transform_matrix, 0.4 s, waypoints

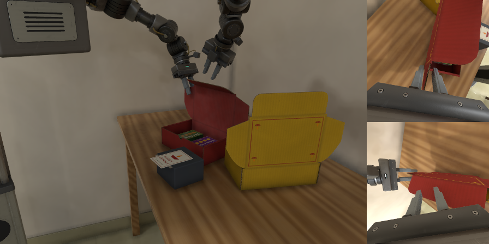R 640 -47 299, 9 51 -85, 25 -84 -48, 30. L 664 84 202, -2 -48 -88, -100 1 1, 22. Base. Camera -111 -777 475, 61 72 -34, 76 -65 0
right matrix: 0.964 0.252 0.086 0.640 0.174 -0.840 0.514 -0.047 0.202 -0.481 -0.853 0.299; gripper: 0.030
left matrix: -0.003 -1.000 -0.018 0.664 -0.877 0.011 -0.479 0.084 0.480 0.014 -0.877 0.202; gripper: 0.022
base: 0.000 0.000 0.000

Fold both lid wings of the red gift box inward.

right matrix: 0.708 0.700 0.095 0.642 0.611 -0.673 0.417 -0.150 0.356 -0.237 -0.904 0.312
left matrix: -0.004 -1.000 -0.015 0.664 -0.939 0.009 -0.344 0.113 0.344 0.012 -0.939 0.201
